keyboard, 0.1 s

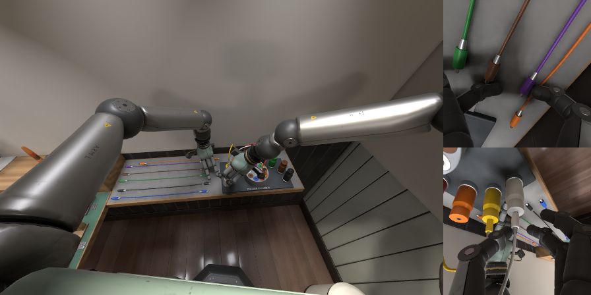R 31 530 372, -48 85 23, -44 -1 -90, 20, tips 0 -16 145, 23 41 146, 0 22 147, -23 40 146. L -86 660 508, 0 100 1, -45 -1 89, 36, tips 0 28 129, 23 -101 131, 0 -26 130, -23 -102 129. Base. Camera 1513, 0 72 69, 100 0 0

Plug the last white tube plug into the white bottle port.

R> x1 L> z3
